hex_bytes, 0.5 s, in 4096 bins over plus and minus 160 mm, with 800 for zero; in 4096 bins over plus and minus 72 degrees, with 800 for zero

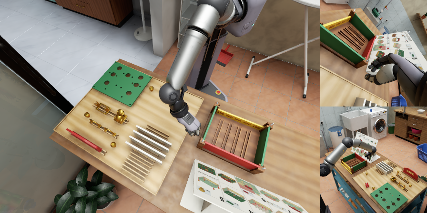R 104 609 230, 2 100 -2, 76 -3 -65, 15, tips 13 26 105, 20 53 105, 6 53 105, -9 33 55. Base. Camera 748, -2 88 48, 100 3 0

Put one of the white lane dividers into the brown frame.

58D6D186D8067FFA42D03800800800800800800800800800800800800800800800
